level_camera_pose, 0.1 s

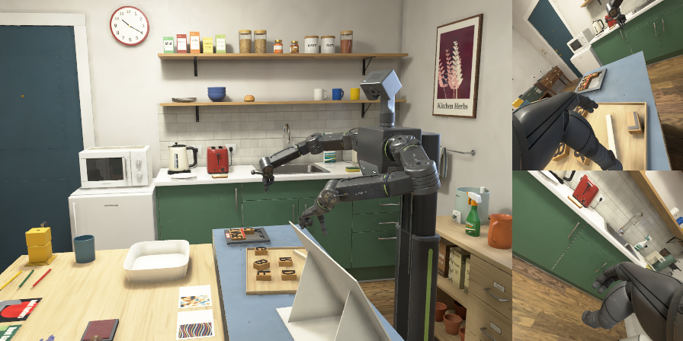R 51 517 2433, 2 99 14, 11 -14 98, 38, tips 13 14 104, 20 64 105, 5 64 105, -9 34 55, -18 33 50. L 209 484 1540, 6 99 15, 71 7 -70, 81, tips 13 11 103, 20 -89 104, 6 -90 105, -8 -33 56, -18 -33 50. Base. Camera 610, 0 16 99, 100 1 0
R513629858502599514511486598038t500500500i500500500m500500500r500500500l500500500 L552621635506599515571507430081t500500500i500500500m500500500r500500500l500500500 B500500500

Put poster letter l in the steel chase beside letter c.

Rt500499500 L554622647504600509549506413081l500500501
